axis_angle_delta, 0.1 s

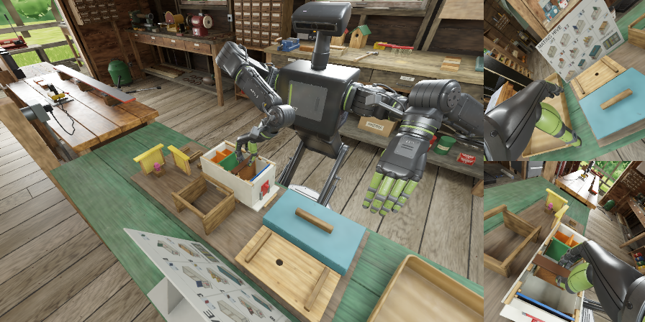R 451 -37 143, 16 0 -99, 0 -100 0, 18, tips 15 30 125, 24 63 126, 6 63 125, -10 42 56, -22 41 51. L 451 365 252, 0 0 -100, -100 1 0, 96, tips 15 12 123, 21 -106 124, 4 -106 125, -13 -107 122, -28 -104 102. Base. Camera 917 359 646, -58 -51 -63, -64 77 -4

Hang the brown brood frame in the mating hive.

right position: 0.0 0.0 0.0; rotation: 0.19 0.95 -0.24 0.1; gripper: 0.3; thumb: 0.1 1.0 -0.3; index: -0.1 -0.4 -0.1; middle: 0.0 -0.6 -0.2; ring: 0.0 -0.1 0.1; little: 0.0 0.0 0.0
left position: 0.0 0.0 0.0
base: 0.0 0.0 0.0
